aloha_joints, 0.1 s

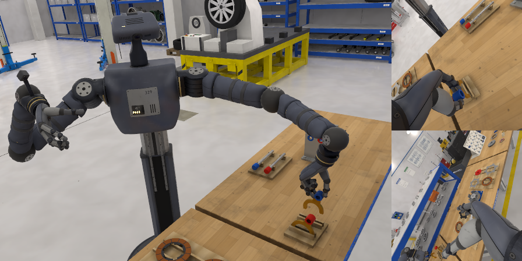R joints 39 50 0 130 -102 76 -71, 480 -176 473, 20 96 -21, 89 -27 -37, 96, tips 15 -12 123, 21 106 124, 4 106 125, -13 107 122, -28 104 102. L joints 76 57 -79 43 95 -100 -150, 516 574 149, 23 22 -95, 68 66 31, 22, tips 15 -29 124, 23 -66 126, 7 -66 125, -9 -40 58, -21 -40 53. Torso joints 804. Base. Camera 1392 144 827, -91 4 -41, 8 99 -8
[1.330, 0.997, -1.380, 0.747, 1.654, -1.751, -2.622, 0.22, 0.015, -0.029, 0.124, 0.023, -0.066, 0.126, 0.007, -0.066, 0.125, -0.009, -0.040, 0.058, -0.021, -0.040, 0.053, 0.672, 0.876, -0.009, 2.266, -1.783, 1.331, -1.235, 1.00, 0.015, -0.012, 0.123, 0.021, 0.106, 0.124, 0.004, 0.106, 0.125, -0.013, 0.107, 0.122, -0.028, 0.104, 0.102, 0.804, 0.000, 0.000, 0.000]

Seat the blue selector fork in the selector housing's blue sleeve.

[1.411, 1.017, -1.380, 0.778, 1.643, -1.831, -2.594, 0.07, 0.016, -0.041, 0.120, 0.022, -0.057, 0.123, 0.006, -0.061, 0.123, -0.009, -0.041, 0.057, -0.021, -0.040, 0.053, 0.671, 0.877, -0.008, 2.266, -1.783, 1.331, -1.235, 1.00, 0.015, -0.012, 0.123, 0.021, 0.106, 0.124, 0.004, 0.106, 0.125, -0.013, 0.107, 0.122, -0.028, 0.104, 0.102, 0.804, 0.000, 0.000, 0.000]
